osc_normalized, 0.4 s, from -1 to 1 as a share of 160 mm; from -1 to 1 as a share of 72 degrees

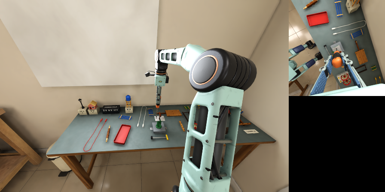R 545 -78 305, 3 0 -100, 96 -29 3, 32. Base. Camera 9 118 666, 84 -16 -51, -18 -98 0

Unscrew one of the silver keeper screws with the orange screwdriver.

[0.001, -0.001, -0.001, 0.009, 0.006, -0.681, 1.00, 0.000, 0.000, 0.000]
